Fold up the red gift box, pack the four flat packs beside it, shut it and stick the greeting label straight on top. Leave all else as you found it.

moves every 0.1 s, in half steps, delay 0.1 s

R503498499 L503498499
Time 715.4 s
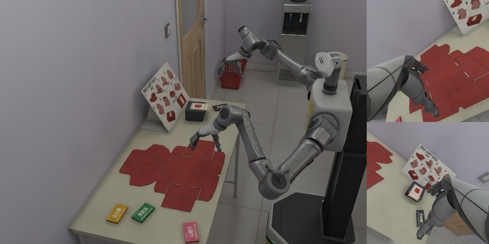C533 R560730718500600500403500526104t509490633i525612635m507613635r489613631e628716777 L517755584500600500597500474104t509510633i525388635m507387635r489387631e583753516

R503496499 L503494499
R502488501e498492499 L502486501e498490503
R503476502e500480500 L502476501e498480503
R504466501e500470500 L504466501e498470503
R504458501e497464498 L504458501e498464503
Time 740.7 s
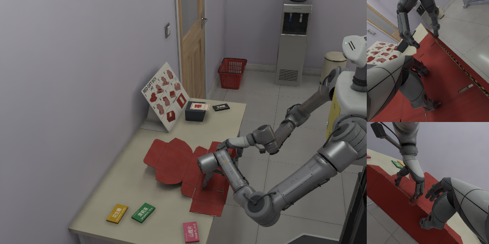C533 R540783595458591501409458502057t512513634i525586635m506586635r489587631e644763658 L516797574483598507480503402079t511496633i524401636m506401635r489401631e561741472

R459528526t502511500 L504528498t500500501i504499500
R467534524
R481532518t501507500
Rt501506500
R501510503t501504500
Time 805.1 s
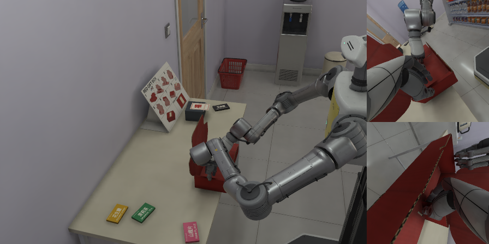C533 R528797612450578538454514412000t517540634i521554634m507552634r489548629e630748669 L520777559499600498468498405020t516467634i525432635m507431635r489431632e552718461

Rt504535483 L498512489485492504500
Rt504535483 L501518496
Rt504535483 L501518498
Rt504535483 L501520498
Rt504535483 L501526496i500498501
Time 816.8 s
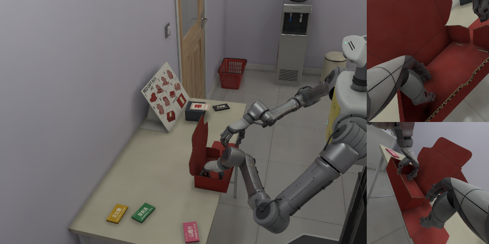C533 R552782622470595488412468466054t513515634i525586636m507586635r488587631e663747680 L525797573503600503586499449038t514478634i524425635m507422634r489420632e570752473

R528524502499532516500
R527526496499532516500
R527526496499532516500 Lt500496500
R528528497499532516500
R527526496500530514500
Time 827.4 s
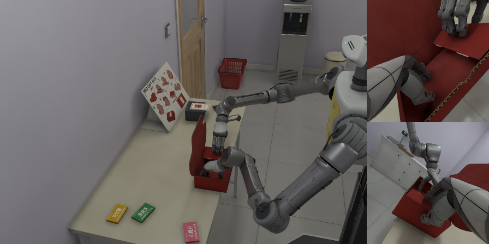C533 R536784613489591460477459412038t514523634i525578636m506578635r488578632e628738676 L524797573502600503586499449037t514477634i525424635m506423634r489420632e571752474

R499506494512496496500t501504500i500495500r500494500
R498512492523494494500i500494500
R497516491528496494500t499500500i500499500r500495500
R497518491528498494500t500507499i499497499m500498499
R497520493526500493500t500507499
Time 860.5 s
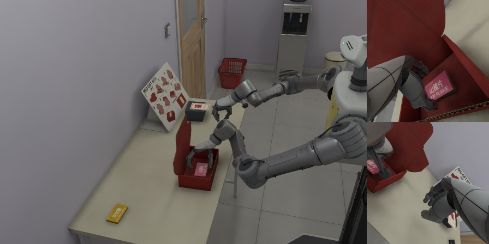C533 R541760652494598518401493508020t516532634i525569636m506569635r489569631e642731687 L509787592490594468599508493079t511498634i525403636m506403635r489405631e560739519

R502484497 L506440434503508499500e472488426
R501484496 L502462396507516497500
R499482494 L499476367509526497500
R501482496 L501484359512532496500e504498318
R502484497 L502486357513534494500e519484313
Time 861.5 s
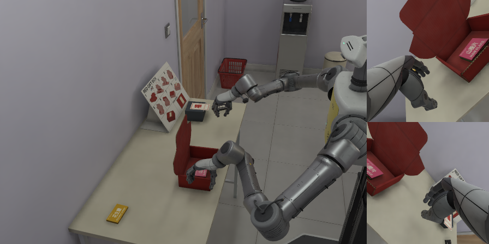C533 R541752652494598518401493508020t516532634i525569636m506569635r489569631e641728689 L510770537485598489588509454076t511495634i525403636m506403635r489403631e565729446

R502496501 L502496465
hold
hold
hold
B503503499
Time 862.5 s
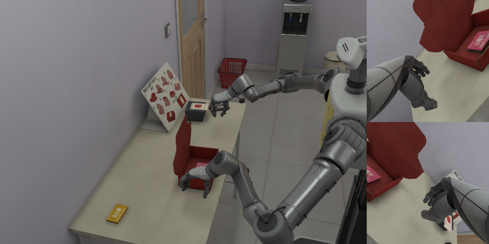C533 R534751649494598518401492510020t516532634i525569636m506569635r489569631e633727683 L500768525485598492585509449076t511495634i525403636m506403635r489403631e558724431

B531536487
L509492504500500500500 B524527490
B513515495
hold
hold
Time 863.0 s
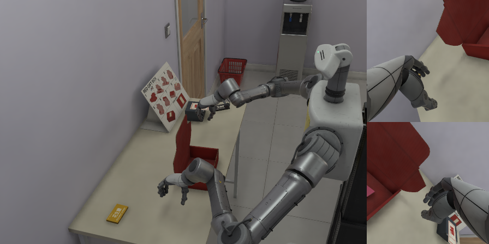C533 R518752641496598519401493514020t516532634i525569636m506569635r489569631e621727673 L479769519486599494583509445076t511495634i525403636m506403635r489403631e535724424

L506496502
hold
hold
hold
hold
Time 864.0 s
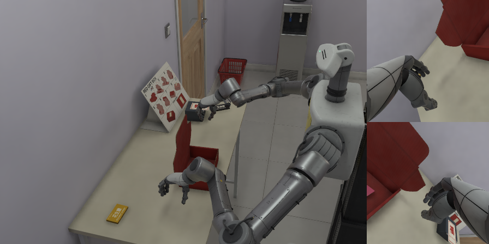C533 R519751642495598518401493514020t516532634i525569636m506569635r489569631e621727673 L480769520485599493583509445076t511495634i525403636m506403635r489403631e535724424

R540542635504536498500t498490500i500510500m500510500r500510500
R540540635505550496500t498490500i500511500m500510500r500510500
R536540630506558494500t498489500i500511500m500511500r500511500
R534542629506560494500t498489500i500511500m500511500r500511500e504506498
R533540630508560496500t498489500i500510500m500511500r500511500
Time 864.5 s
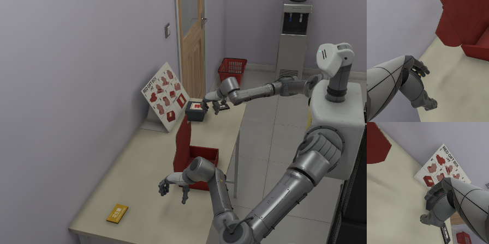C533 R528762675506598520413495548047t513519634i525583636m506583635r489583631e633728675 L481769520485599493583509445076t511495634i525403636m506403635r489403631e535724424

R535540631509558494500t498490500i500510500m500510500r500510500
R538540631509558494500m500507500r500507500
R538540631509558494500e463506490
R535540631508560496500e450502488
R533538630508558496500
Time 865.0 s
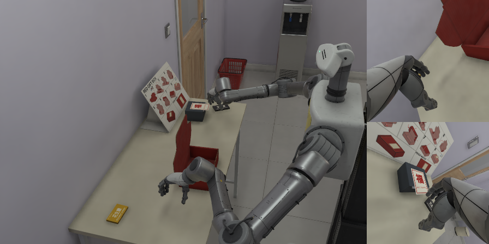C533 R538773711522596517450496586074t511506634i525596636m506596635r489597631e629729674 L480769520485599493583509445076t511495634i525403636m506403635r489403631e535724424

R530534614508550496500
R527528597508542496500
R526524587507526497500
R524520576
R515512546
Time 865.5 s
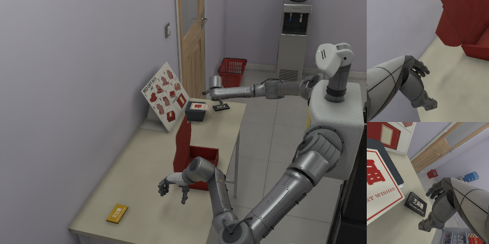C533 R546783741532594509489494599075t511506634i525596636m506597635r489597631e613728670 L480769520485599493583509445076t511495634i525403636m506403635r489403631e535724424

R506502513
hold
hold
hold
R501498498
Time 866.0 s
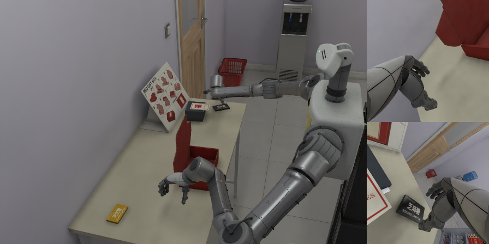C533 R548785747532594510489493599075t511506634i525596636m506597635r489597631e610727669 L480769520485599493583509445076t511495634i525403636m506403635r489403631e535724424

R501514498
R503540499
R503554499
R501548498
R501536498
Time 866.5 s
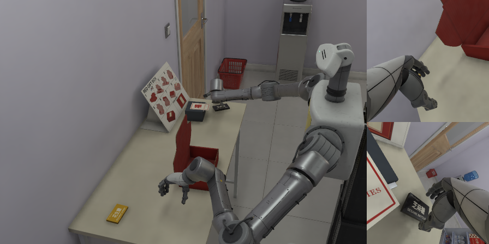C533 R548792747532594510490493599075t511506634i525596636m506597635r489597631e607730666 L480769520485599493583509445076t511495634i525403636m506403635r489403631e535724424

R502526497502500501500
R503514495
R503510495
hold
Rt500499499
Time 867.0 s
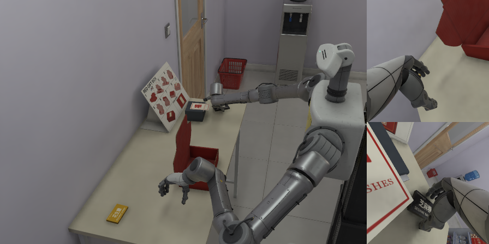C533 R548798747532594510490493599074t511506634i525596636m506597635r489597631e603731663 L481769520485599493583509445076t511495634i525403636m506403635r489403631e535724424

hold
Rt500502500i500498500m500496500r500496500
Rt501505501i500494500m500493500r500493500
Rt501509501i500491500m500490500r500490500
Rt502512501i500490500m500490500r500490500
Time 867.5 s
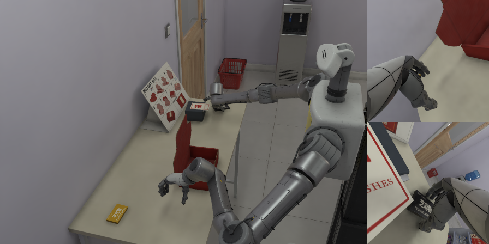C533 R548798747532594510489494599071t511506634i525594636m506593635r489594631e603731663 L481769520485599493583509445076t511495634i525403636m506403635r489403631e535724424

Rt502512500i500490500m500489500r500489500
Ri500495500m500501500r500495500
Ri500495500r500496500
Rt502512500
Rt502512500
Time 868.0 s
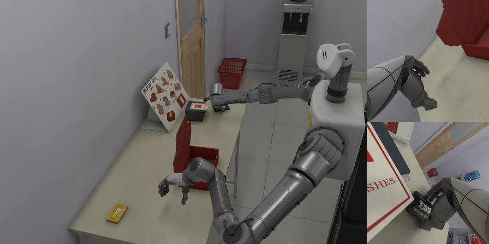C533 R548798747532594510489494599059t512509634i525582636m506586635r489581631e603731663 L480769520485599493583509445076t511495634i525403636m506403635r489403631e535724424

Rt500505500i500497499m500498500r500498500
Rt501513499i500493498m500496499
Rt501521498i499489498m500494499
Rt502524497i499490498m500495499
Rt502524497i499488498m500495499r500499500
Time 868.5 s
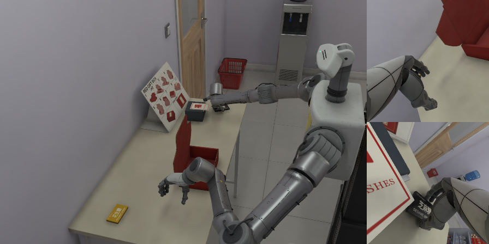C533 R548798747532594510489493599054t512510634i525579635m506583635r489578631e603731663 L480769520485599493583509445076t511495634i525403636m506403635r489403631e535724424

R504504501t502524497i499487498m500496500r500497500
R504492501t502524497i499486498
R504470501t501523497i499485497m500497500
R504442498t501521497i498483496r500499500e522480524
R505440496t501521497i498482496m500496499e517478521
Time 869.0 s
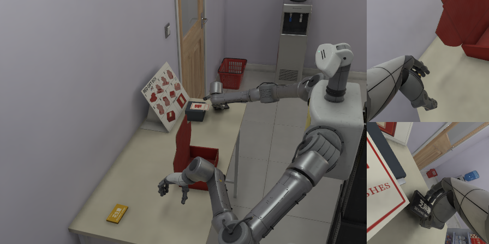C533 R548794748532594511490492599051t513514634i525581636m506581635r489575631e606731665 L480769520485599493583509445076t511495634i525403636m506403635r489403631e535724424

R503464495t501521497e502486508
Rt501521497
R500496500t501521497
Rt501521497
Rt501521497
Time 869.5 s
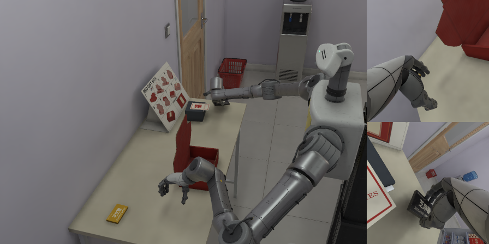C533 R548788748532594511490492599051t513514634i525581636m506581635r489575631e609728668 L480769520485599493583509445076t511495634i525403636m506403635r489403631e535724424

Rt501521497
Rt501521497
R503494495t501521497
R503494495t501521497
Rt500521497
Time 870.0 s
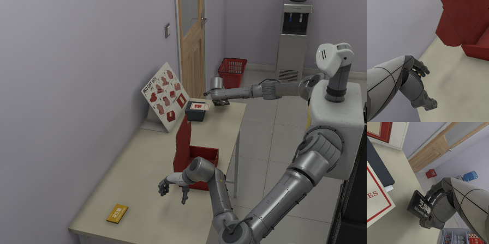C533 R548788747532594511490492599051t513514634i525581636m506581635r489575631e610728668 L480769520485599493583509445076t511495634i525403636m506403635r489403631e535724424

Rt500521497
R502496497t500521497
R503494495t500521497
R520478470500496500500t500521498e540518508
R541454438500490500500t500521497e593526519
R548440410500484500500t500521497e613518522
R536442385498476499500t500521497e597506517
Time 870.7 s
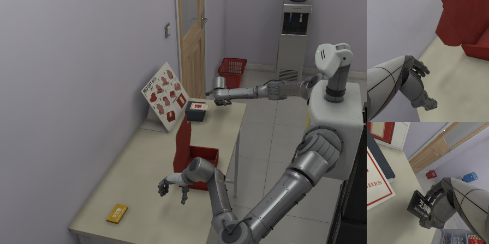C533 R552783741531594512486492599051t512513634i525581636m506580635r489575631e621731671 L480769520485599493583509445076t511495634i525403636m506403635r489403631e535724424

R517456367498472499500t500521497e574498511
R499466360497472498500t500521497e545500504
R492474357497474498500t500521497e519510496
R487478357497474498500t500521497e499520490
R482482358497476498500t500521497e481526485
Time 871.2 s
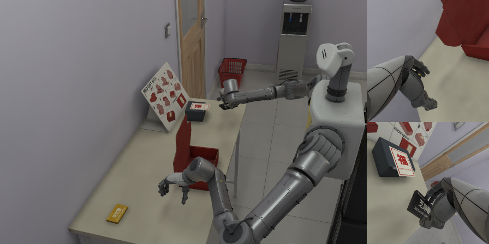C533 R555772707527594521462491592051t512513634i525581636m506580635r489575631e641733673 L480769520485599493583509445076t511495634i525403636m506403635r489403631e535724424

R477484357497478498500t500521497e466528479
R473486357497478498500t500521497e452530475
R470490355497478498500t500521497e441534470
R467492358498478499500t500521497e432528469
R463492360498478499500t500521497e416468504
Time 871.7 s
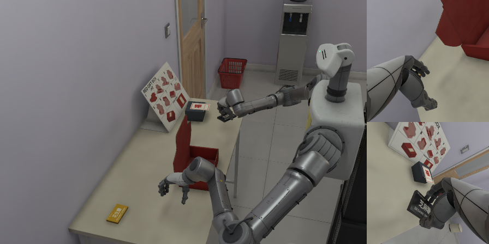C533 R549768670522594525443492582051t512513634i525581636m506580635r489575631e633740668 L480769520485599493583509445076t511495634i525403636m506403635r489403631e535724424

R462494362498478499500t500521497e393406530
R462496366498478499500t500521497e379394520
R459498367497478498500t500521497e371414491
R456500365497476498500t500521497e375444464
R451502364496474499500t500521497e380458446
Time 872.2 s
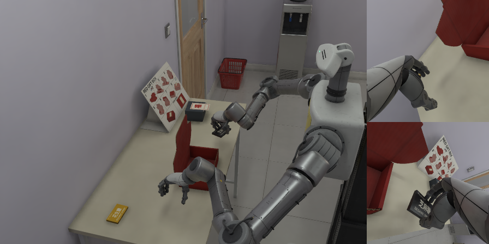C533 R538768634517594530428491569051t512513634i525581636m506580635r489575631e605723669 L480769520485599493583509445076t511495634i525403636m506403635r489403631e535724424

R446506365496472499500t500521497e379446436
R443508373497472501500t500521497e382430431
R442510389498470499500t500521497e400436431
R442514411498472499500t499521497e430466439
R438520435497480501500t499521497e453492447
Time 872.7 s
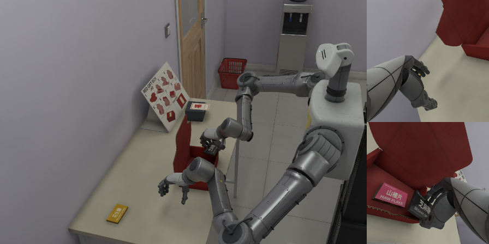C533 R522770600510594534413492548051t512513634i525581636m506580635r489575631e574709652 L480769520485599493583509445076t511495634i525403636m506403635r489403631e535724424

R441534458496488502500t499521497e471510457
R461558483t499521497e488526471
R479572498497496501500t499521497
R493568503t499521497
R499554502t499521497
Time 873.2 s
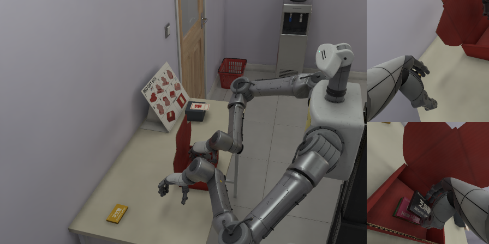C533 R509782591507594534408493539051t512513634i525581636m506580635r489575631e567712641 L480769520485599493583509445076t511495634i525403636m506403635r489403631e535724424

R502536501t499521497
R502522501t499521497
Rt499521497
Rt499521497m500496499
Rt499521497
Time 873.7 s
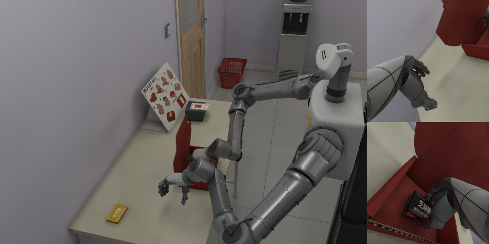C533 R509791591506594533408493538051t512513634i525581636m506581634r489575631e569718640 L480769520485599493583509445076t511495634i525403636m506403635r489403631e535724424

Rt499521497
Rt499521497
Rt499521497
R502500504t499521497
R501502506t499521497
Rt499521497
Rt499522497
Rt499522497
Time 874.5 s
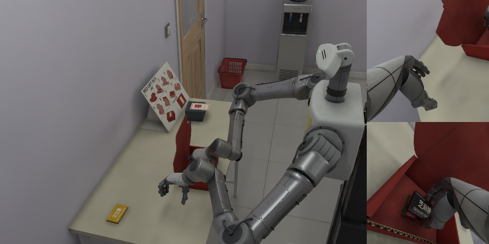C533 R509792591506594533408492538051t512513634i525580636m506580634r489575631e569718640 L480769520485599493583509445076t511495634i525403636m506403635r489403631e535724424

Rt499522497
R502498501t499522497i498484497
Rt499522497
Rt499522497
Rt499521497
Rt499521497m501496499
Rt499521497
Rt498522497
Rt498522497
Rt499515499i499488498m500497500 L496500502
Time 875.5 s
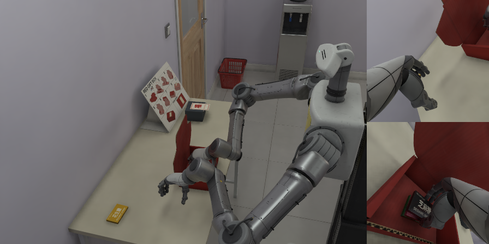C533 R509791591506594533408492538051t512513634i525580636m507580634r489575631e569718640 L480769520485599493583509445076t511495634i525403636m506403635r489403631e535724424

Rt500504500i500497500m500499500 L474504502
Rt500499500i500501500m500501500 L453508505499498502500
Rr500501500 L444512508496492502500
Ri500501500m500502500r500502500 L441512509494488501500
Rt500499500m500502500r500502500 L444512508493488503500
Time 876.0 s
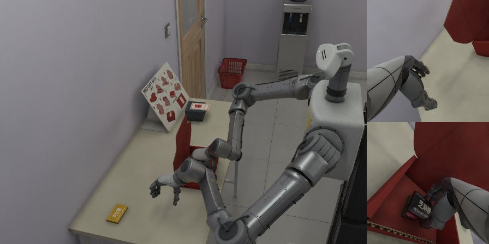C533 R509792591506594533408492538055t512511634i525582636m507581634r489575631e569718640 L470772521485598491585508448076t511495634i525403636m506403635r489403631e533724428

Rt500497500i500503500m500504500r500504500 L444512508495488504500
Rt499494499i499508499m500508500r500509500 L442512507495488504500
R503492499t499493500i499512499m500511501r500515500 L442510507495486504500e475502548
R503474502t499494500i500511499m500510501r500516500 L444510508494486506500
R505450503t500498500r500512500 L441510509494488506500
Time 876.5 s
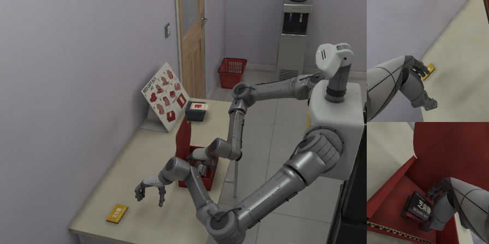C533 R509791591506594533408492538072t511504634i525593636m507592635r489589631e569718640 L453775522485598484591507459076t511495634i525403636m506403635r489403631e527726439

R508426506t500501500m500503500e494460516 L444512508493488503500
R517416518t500502500e503450531 L444510508493488503500
R537440560497494501500e540454573 L444510508494488506500
R555468602494486501500t500501500e580458607 L444512508494488506500
R567482624490482501500e612456620 L445510511494488506500
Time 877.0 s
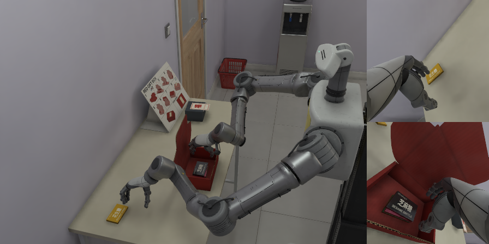C533 R514774599504595532407492535076t511505634i525597635m507596635r489597631e572708650 L437780523486596477595506469076t511495634i525403636m506403635r489403631e521726454

R569484628490480501500e633450618 L445508511494488506500
R565484625490478501500e645444604 L450510507495488504500
R565484623489478502500e654440586 L453508502495490504500
R563484619487478501500e653436566 L458508501495492504500
R562484613490480501500e640438546 L462506503498494503500
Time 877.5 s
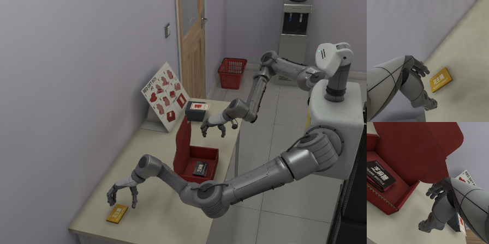C533 R530770632497597523402493517076t511505634i525597635m507596635r489597631e608694679 L422783525487594470597507479076t511495634i525403636m506403635r489403631e518725471

R554488599492486502500e618448526 L463508502
R542488578494494501500e582460511 L466506501
R524494543 L481504499
R507496512
R499498497500500500500
